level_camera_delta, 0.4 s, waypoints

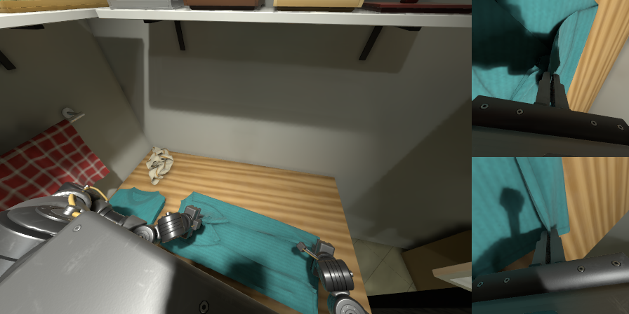R 327 730 179, 22 82 52, 32 -57 76, 4. L -163 698 297, 22 84 50, 32 -55 77, 4. Base. Head 23 46. Camera 776, 0 72 70, 100 0 0

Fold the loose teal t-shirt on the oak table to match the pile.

R497509488506500497496 L490524485509500497501 E499500
